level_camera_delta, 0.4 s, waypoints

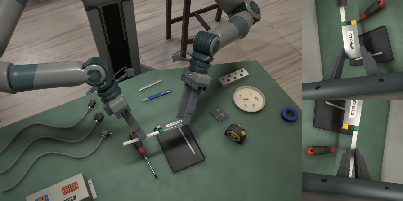R -70 816 404, 47 78 -41, 29 -57 -77, 11. L 73 826 468, -29 71 -64, -28 57 77, 43. Camera 963, -4 83 55, 100 5 0

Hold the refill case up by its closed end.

R503500500500500500489 L500500500500500500490
